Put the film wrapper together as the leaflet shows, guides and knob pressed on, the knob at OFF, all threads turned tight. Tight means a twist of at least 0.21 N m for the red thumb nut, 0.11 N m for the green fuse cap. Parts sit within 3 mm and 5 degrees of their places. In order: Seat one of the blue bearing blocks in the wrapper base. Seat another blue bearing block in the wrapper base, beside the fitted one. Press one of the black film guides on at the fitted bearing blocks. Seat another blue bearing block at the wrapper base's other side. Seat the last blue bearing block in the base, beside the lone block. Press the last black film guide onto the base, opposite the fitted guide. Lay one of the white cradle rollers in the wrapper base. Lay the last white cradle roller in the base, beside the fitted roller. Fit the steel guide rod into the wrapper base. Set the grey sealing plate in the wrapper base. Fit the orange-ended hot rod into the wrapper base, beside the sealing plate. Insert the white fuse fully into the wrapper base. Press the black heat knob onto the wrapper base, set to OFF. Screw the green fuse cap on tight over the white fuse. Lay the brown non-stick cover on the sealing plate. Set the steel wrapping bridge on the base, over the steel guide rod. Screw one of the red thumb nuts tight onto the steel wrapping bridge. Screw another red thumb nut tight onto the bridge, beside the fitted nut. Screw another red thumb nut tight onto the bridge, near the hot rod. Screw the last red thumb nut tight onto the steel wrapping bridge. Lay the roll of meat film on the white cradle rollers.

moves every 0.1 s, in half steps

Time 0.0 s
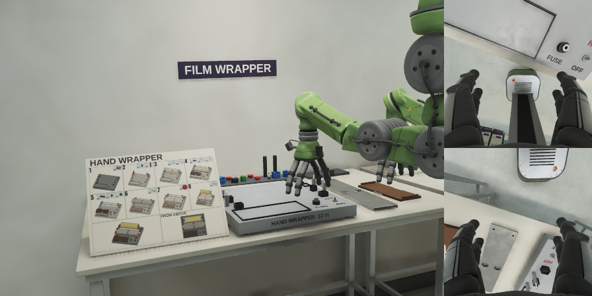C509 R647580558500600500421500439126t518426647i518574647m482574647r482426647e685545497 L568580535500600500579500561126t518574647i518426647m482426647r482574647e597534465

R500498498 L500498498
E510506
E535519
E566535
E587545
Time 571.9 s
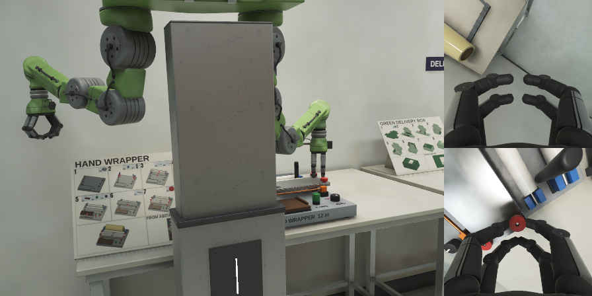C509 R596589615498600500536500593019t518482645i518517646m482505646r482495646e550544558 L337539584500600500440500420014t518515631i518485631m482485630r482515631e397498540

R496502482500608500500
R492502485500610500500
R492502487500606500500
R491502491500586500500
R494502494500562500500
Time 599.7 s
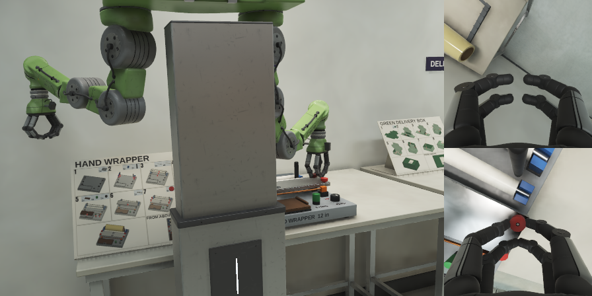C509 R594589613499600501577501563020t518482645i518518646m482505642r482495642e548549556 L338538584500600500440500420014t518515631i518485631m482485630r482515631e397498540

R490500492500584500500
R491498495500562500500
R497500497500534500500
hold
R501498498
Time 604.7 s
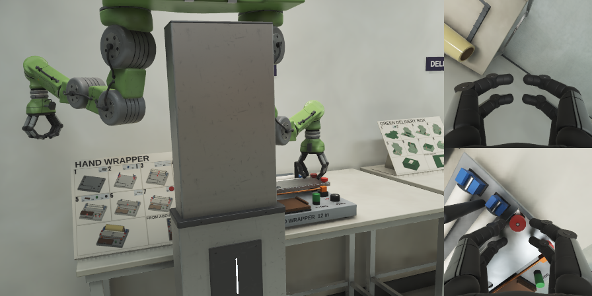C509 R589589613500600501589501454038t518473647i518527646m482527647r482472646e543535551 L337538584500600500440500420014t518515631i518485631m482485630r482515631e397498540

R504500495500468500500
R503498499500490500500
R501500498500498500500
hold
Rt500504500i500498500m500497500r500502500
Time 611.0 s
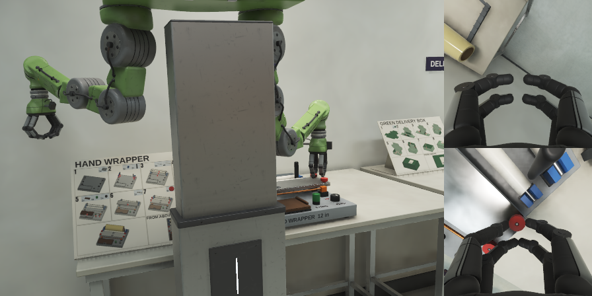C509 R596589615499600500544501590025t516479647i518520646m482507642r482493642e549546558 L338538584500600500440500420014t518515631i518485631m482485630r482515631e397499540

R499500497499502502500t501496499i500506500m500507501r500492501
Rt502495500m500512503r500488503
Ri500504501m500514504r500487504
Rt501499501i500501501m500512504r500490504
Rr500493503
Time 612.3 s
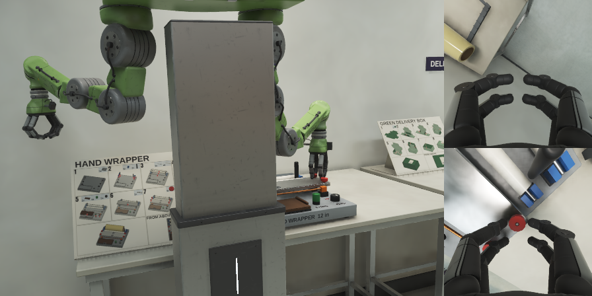C509 R596589615498600499545501589034t519475647i518525647m482525646r482475646e549546558 L338538584500600500440500420014t518515631i518485631m482485630r482515631e397499540

Lt500522515i500475516m500475516r500524516
Lt500544517i500459517m500459517r500540517
Lt500547511i500453511m500452511r500547511
Lt500534502i500466502r500534502
Lt500520498i500477498m500477498r500523498
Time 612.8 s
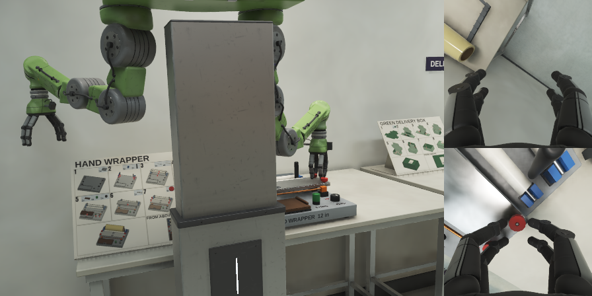C509 R596589615498600499545501589034t519475647i518525647m482525646r482475646e549546558 L338538584500600500440500420118t518568648i518434648m482433649r482566648e397499540

Lm500490498
hold
R501496498 L501496498t500495499i500502499m500501499r500498499
R501482498 L503478499i500505500m500504500r500495500
R500464500502498501500 L506458500500504500500
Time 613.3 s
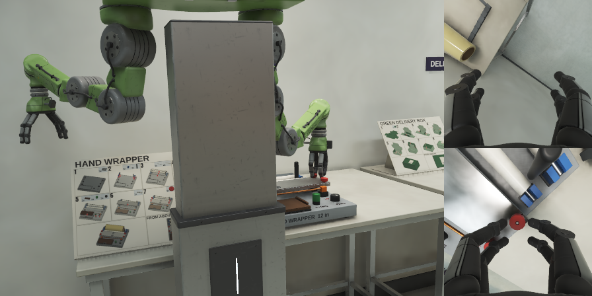C509 R596588615498600500545501589034t519475647i518525647m482525646r482475647e550546558 L338537584500600500440500420124t518569647i518429647m482429647r482571647e397497540

R494452511502486501500 L518450510500514500500t500497500i500505500m500504500r500496500
R489448522500474500500r500501500 L530456518500526500500t500499500i500501500m500500499r500499500
R484454528500466500500 L540484526500534500500t500490503i500516504m500516504r500484504
R483462532500464500500 L543512529500536500500t500500501i500501500m500501500r500499500
R482466534500462500500 L545528530501538498500t500493502i500513502m500513503r500487502
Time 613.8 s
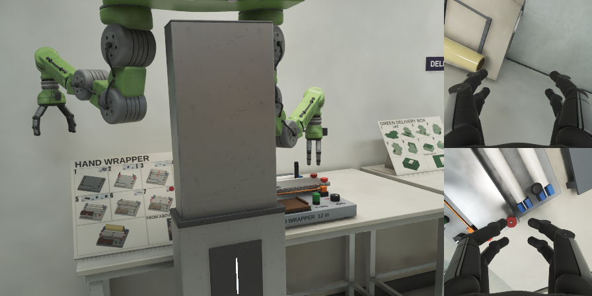C509 R592575622498600500519501598034t519475647i518525647m482525646r482475646e551540562 L347531590500600500421500439108t518563648i518439649m482438649r482561649e401492542

R482466534500462500500 L545530530501538498500t500482502i500529501m500529501r500472501
R482466534502462501500 L546532528500536500500t500499500i500501500m500501500r500499500
R483466532502462501500 L546532528500536500500t500508497i500487497m500488496r500512497
R483466532502462501500 L544530527500538500500t500514497m500479496
R481466532501462498500 L544530527500538500500
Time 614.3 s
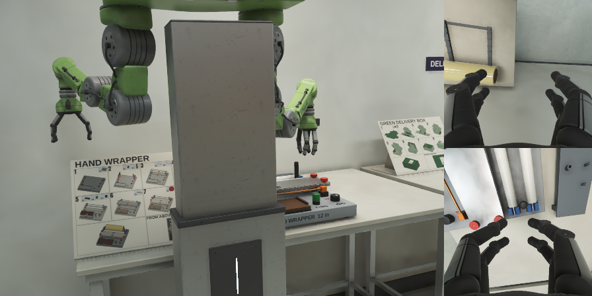C509 R587567631499600500484500599034t519475647i518525647m482525646r482475646e552532569 L358540599500600499405499470112t518565647i518436647m482437647r482563647e407498543

R480466534501462498500 L545528530501536498500
R480466534500462500500 L545530530501538498500
R483466532502462501500 L543530529502538501500
R483464532502462501500 L544532527502536501500
R481466532500462500500 L544530527501536498500
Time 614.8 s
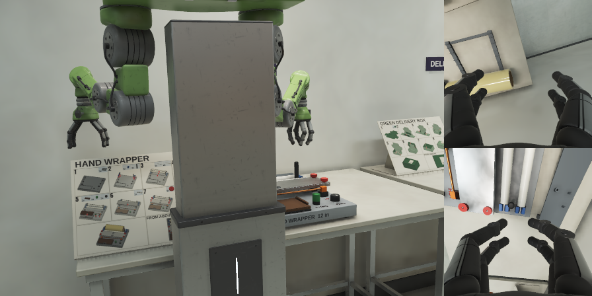C509 R583559640499600500454500589034t519475647i518525647m482525646r482475646e552524575 L369547606500600500400500501116t518566647i518434647m482434647r482565647e413503545

R481466532500462500500 L544530527501538498500
R481466532502462501500 L543530529502538501500
R482464534502462501500 L543530529502536501500
R480464534500464500500 L544528527500536500500
R481464532500462500500 L544530527500538500500
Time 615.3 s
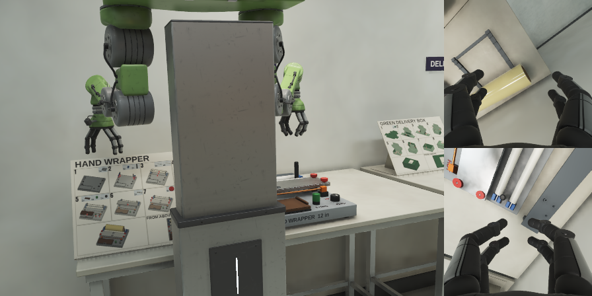C509 R577549650499600499424500565034t519475647i518525647m482525646r482475646e551514582 L382556615500600499408500538116t518566647i518434647m482434647r482565647e418506548

R481464532503462499500 L543530529501538498500
R481466532503462499500 L543530529501536498500
R481464532500462500500 L544530527502536501500
R481466532500464500500 L544530527502538501500
R485472525502470501500 L544530527502538501500
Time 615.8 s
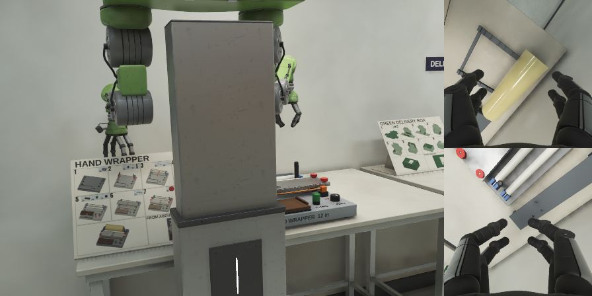C509 R572541660500600500406500535034t519475647i518525647m482525646r482475646e551505590 L394565624500600499426500568116t518566647i518434647m482434647r482565647e422509552

R489480515502480501500 L543530529501538498500
R494488506500490500500 L544528527501536498500
L544528527503536499500
L542530527502538501500
L541530528502538501500
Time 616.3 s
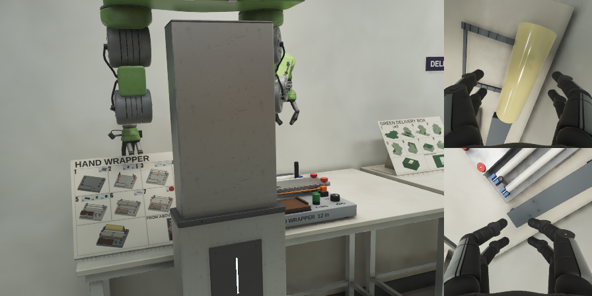C509 R571539661500600500404500528034t519475647i518525647m482525646r482475646e550502592 L405573632500600499454500589116t518566647i518434647m482434647r482565647e426511557

L543528529502536501500
L542528527501534498500
L530528518501526498500
L518526510502516501500
L506516502502508501500
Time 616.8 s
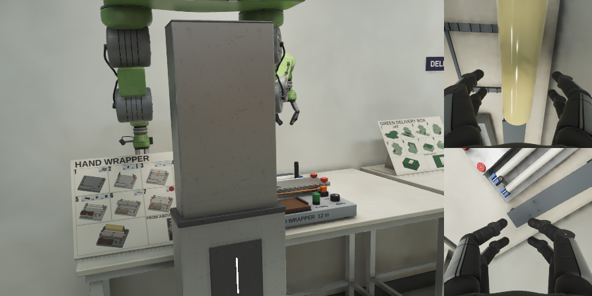C509 R572539662500600500404500528034t519475647i518525647m482525646r482475646e550502592 L414581638500600499476501597116t518566647i518434647m482434647r482565647e429512562

R497496495
hold
hold
hold
hold
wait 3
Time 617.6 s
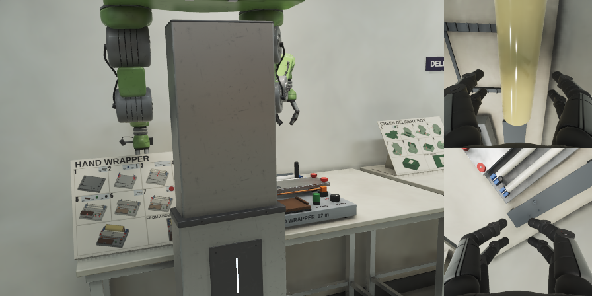C509 R571539661500600500404500528034t519475647i518525647m482525646r482475646e550502592 L414581638500600500477500597116t518566647i518434647m482434647r482565647e429513562

R496496494 L497498495
hold
L497498497
hold
hold
L501516498
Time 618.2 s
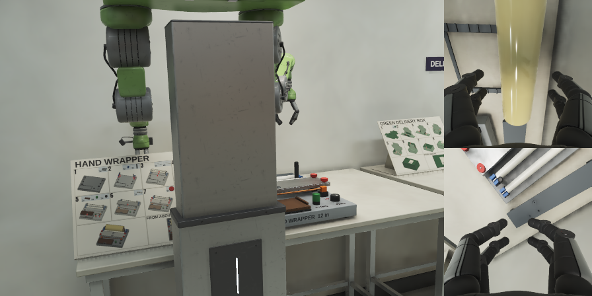C509 R571539661500600500404500528034t519475647i518525647m482525646r482475646e550502592 L413581638500600500477500597116t518566647i518434647m482434647r482565647e429512562

L501534498
L501540498
L499538497
L499536497
L499536497
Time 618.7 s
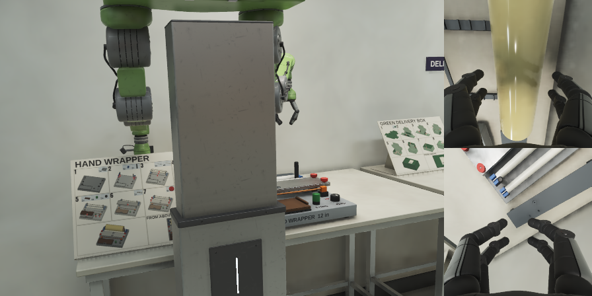C509 R571539661500600500404500528034t519475647i518525647m482525646r482475646e550502592 L413591638500600499477501597116t518566647i518434647m482434647r482565647e429516563

L499536497
L499534496
L499530497
L499528496
L499516497
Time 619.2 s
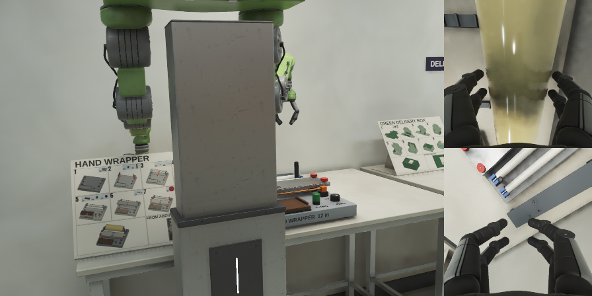C509 R571539661500600500404500528034t519475647i518525647m482525646r482475646e550502592 L413600638500600499477501597116t518566647i518434647m482434647r482565647e428519565

L499504497
hold
hold
Lt500496500i500503500m500503500r500497500
Lt500491500i500508500m500508500r500492500
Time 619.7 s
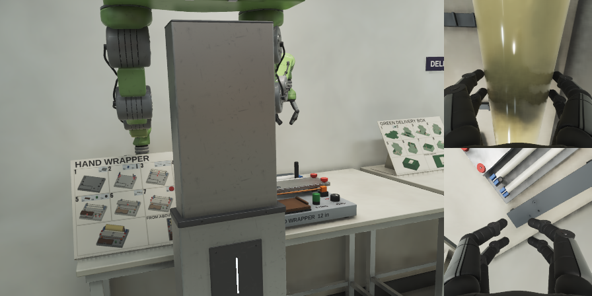C509 R571539661500600500404500528034t519475647i518525647m482525646r482475646e550502592 L413601638500600500477500597115t518565647i518434647m482435647r482565647e428519565

Lt500488500i500512500m500512500r500488500
Li500512500m500512500r500488500
Lt500494500i500505500m500505500r500495500
Lt500500501i500510501m500510501r500490501
Lt500482501i500534498m500535498r500465498
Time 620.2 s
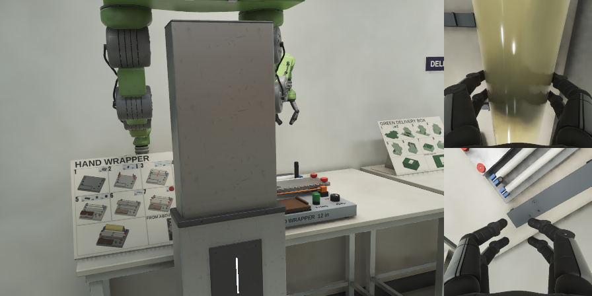C509 R571539661500600500404500528034t519475647i518525647m482525646r482475646e550502592 L413601638500600500477500597096t518557647i518445647m482445647r482556646e428519565

Lt500465497i500556488m500556488r500444488
Lt500458494i500561483m500562483r500436482
L499490497
L499482497t500460495i500560484
L499468497m500560484r500437483
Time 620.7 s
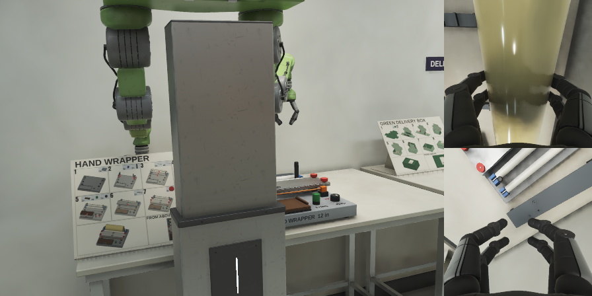C509 R571539662500600500404500528034t519475647i518525647m482525646r482475646e550502592 L413600638500600499477501597092t518555647i518447647m482447647r482555647e429519564

L500454500t500462496i500558486m500558486r500440485
L501454498t500465497i500555488m500555488r500443487
L501456496t500467497i500552489m500552489r500445488
L499468497t500468498i500550490m500551490r500447489
Lt500469498i500549491m500550491r500448490
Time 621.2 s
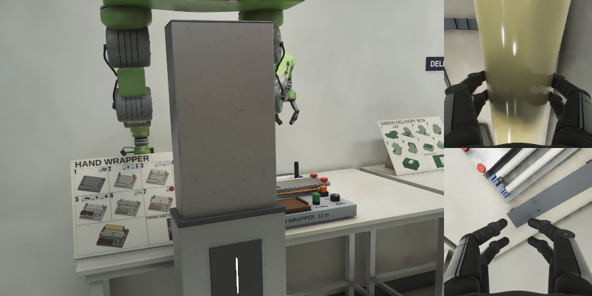C509 R571539661500600500404500528034t519475647i518525647m482525646r482475646e550502591 L413592638500600500477500597092t518555647i518447647m482447647r482555647e429517563

Lm500549491
Lt500470498i500548491m500548491r500449490
L499488496i500548492r500449491
L502476494
L501464496
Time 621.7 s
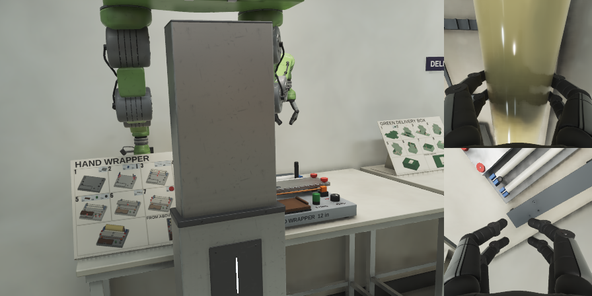C509 R571539661500600500404500528034t519475647i518525647m482525646r482475646e550502591 L413591638500600500477500597092t518555647i518447647m482447647r482555647e429517563

L501456498t500469498i500549491m500549491r500448490
L499456496
L499470496
hold
L499492497
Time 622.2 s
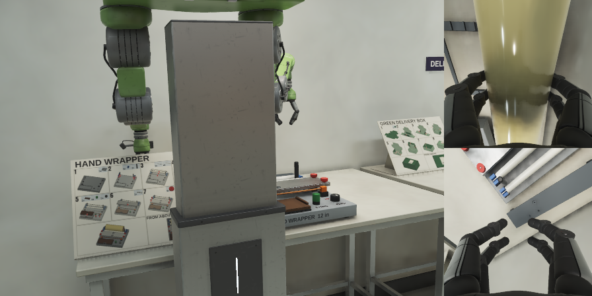C509 R571539661500600500404500528034t519475647i518525647m482525646r482475646e550502591 L413585638500600500477500597092t518555647i518447647m482447647r482555647e429515562

hold
hold
B500493500
B500480500
B500467500
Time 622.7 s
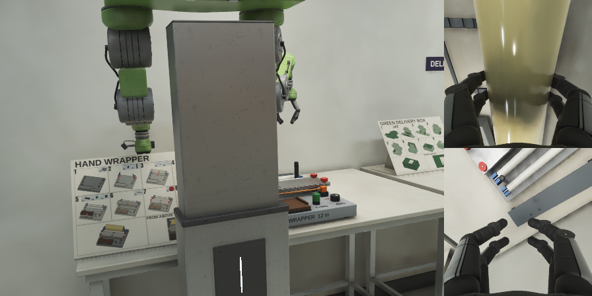C509 R574537662501600500404501528034t519475647i518525647m482525646r482475646e553502592 L416585639501600500477500597092t518555647i518447647m482447647r482555647e432515563

B500457500
B500452500
B500452500
B500457499
B500467500
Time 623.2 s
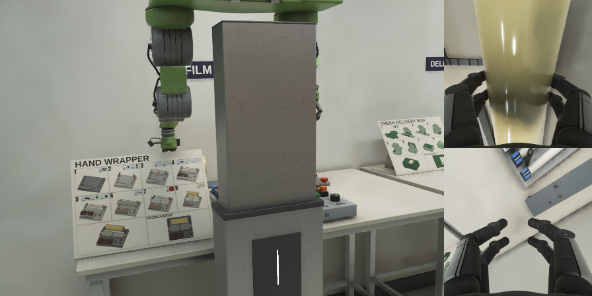C509 R601540671499600499404499529034t519475647i518525647m482525646r482475646e576502600 L443585648499600499477500597092t518555647i518447647m482447647r482555647e455515571

B500481500
hold
hold
L494492494
hold
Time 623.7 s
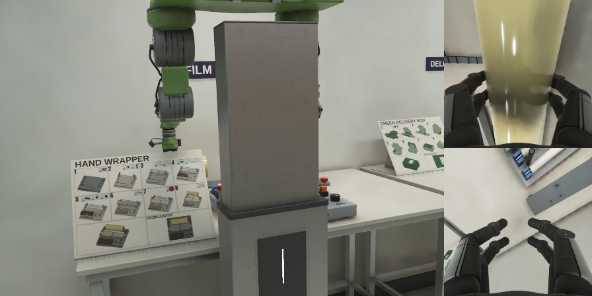C509 R599538671500600500404500528034t519475647i518525647m482525646r482475646e580502601 L442585648501600500477500597092t518555647i518447647m482447647r482555647e459515572

hold
hold
hold
hold
hold
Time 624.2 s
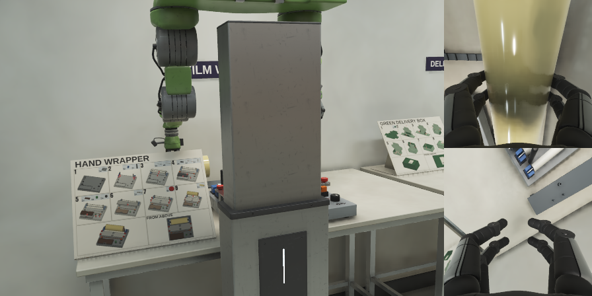C509 R602539672499600500404500529034t519475647i518525647m482525646r482475646e581502601 L445585649500600500477500597092t518555647i518447647m482447647r482555647e459515572

hold
hold
hold
hold
hold
